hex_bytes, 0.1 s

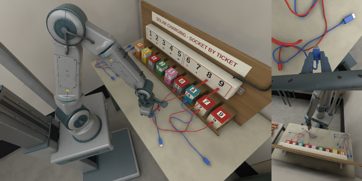R 6 704 355, 9 100 -3, -34 0 -94, 16. Base. Camera 784, -8 80 59, 99 10 0

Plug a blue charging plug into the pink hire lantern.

78A6DF80182B800688FFF800800800
